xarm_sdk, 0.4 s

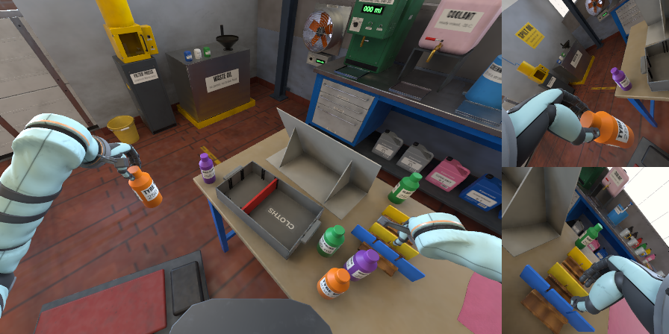R 310 -415 981, 0 0 -100, 65 -76 0, 28, tips 12 19 104, 18 60 105, 3 60 105. L 420 308 1133, 0 0 -100, -100 -9 0, 23, tips 13 -22 105, 18 -58 105, 3 -56 105. Base. Head 0 45. Camera 85 0 1503, 69 0 -72, 0 -100 0
right.set_servo_cartesian([310.0, -415.3, 981.3, 179.9, -0.2, 40.6])
right.set_gripper_position(294)
right.move_thumb(12.2, 19.4, 104.2)
right.move_index(17.7, 59.8, 105.4)
right.move_middle(3.1, 59.9, 105.1)
left.set_servo_cartesian([420.4, 308.2, 1132.7, 180.0, 0.2, -84.7])
left.set_gripper_position(239)
left.move_thumb(12.9, -21.9, 104.6)
left.move_index(17.7, -58.1, 105.5)
left.move_middle(3.4, -56.3, 104.9)
base.move(0.0, 0.0, 0.0)
head.move(0.1, 45.0)

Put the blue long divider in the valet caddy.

right.set_servo_cartesian([309.7, -416.1, 967.0, 179.8, -0.1, 40.4])
right.set_gripper_position(293)
right.move_thumb(12.3, 19.6, 104.2)
right.move_index(17.7, 59.9, 105.3)
right.move_middle(3.2, 59.4, 105.1)
left.set_servo_cartesian([420.2, 308.2, 1133.5, 180.0, 0.2, -84.7])
left.set_gripper_position(82)
left.move_thumb(14.9, -37.4, 100.6)
left.move_index(17.0, -46.1, 102.4)
left.move_middle(3.3, -52.3, 103.9)
base.move(0.1, 0.0, 0.0)
